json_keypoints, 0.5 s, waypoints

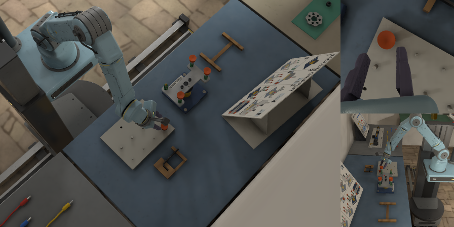R 111 -545 883, 34 -41 -85, -77 -63 -1, 41. Base. Camera -268 -945 2387, 28 25 -93, 70 -72 2
{"arm": {"points": [70.4, -496.5, 984.3, 134.6, -526.3, 882.8, 87.7, -564.6, 882.4]}, "base": [0.0, 0.0, 0.000]}

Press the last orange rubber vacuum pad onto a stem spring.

{"arm": {"points": [77.5, -503.4, 965.6, 141.6, -533.3, 864.1, 94.7, -571.5, 863.7]}, "base": [-0.2, 0.0, 0.000]}
